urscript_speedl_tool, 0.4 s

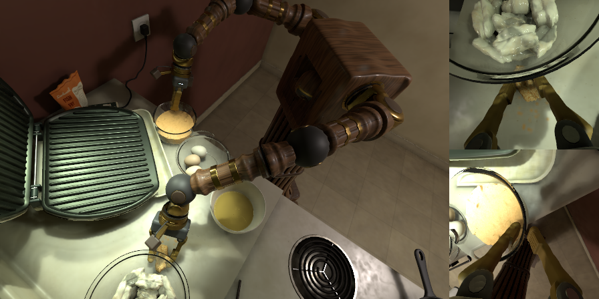R -73 622 593, -12 95 -28, -19 26 95, 15. L -45 665 93, -16 81 -56, -98 -5 21, 34. Camera 1595, 15 82 55, 98 -18 0

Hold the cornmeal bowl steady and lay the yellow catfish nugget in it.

speedl(in_tool([0.000, -0.001, 0.000, 0.00, 0.00, 0.00]), a=5) # right
rq_move(254) # right
speedl(in_tool([0.001, 0.001, 0.001, 0.00, 0.00, 0.00]), a=5) # left
rq_move(198) # left
